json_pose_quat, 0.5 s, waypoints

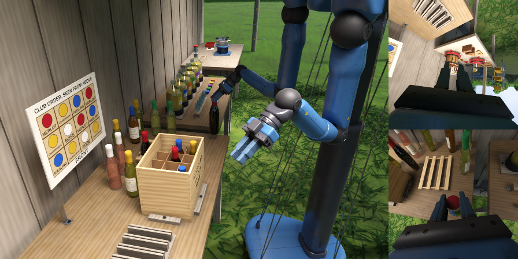R 391 -490 281, 69 0 -72, -1 -100 -1, 30. L 444 390 454, 71 34 -62, -43 90 0, 20. Base. Camera 623 1078 922, -6 -88 -47, -100 8 -2
{"right": {"position": [0.391, -0.490, 0.281], "rotation": [0.001, -0.927, 0.006, -0.375], "gripper": 0.030}, "left": {"position": [0.444, 0.390, 0.454], "rotation": [0.424, -0.201, 0.878, 0.095], "gripper": 0.020}, "base": [0.000, 0.000, 0.000]}

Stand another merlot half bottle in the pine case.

{"right": {"position": [0.483, -0.363, 0.396], "rotation": [0.085, -0.902, -0.203, -0.371], "gripper": 0.017}, "left": {"position": [0.443, 0.391, 0.453], "rotation": [0.424, -0.202, 0.878, 0.094]}}
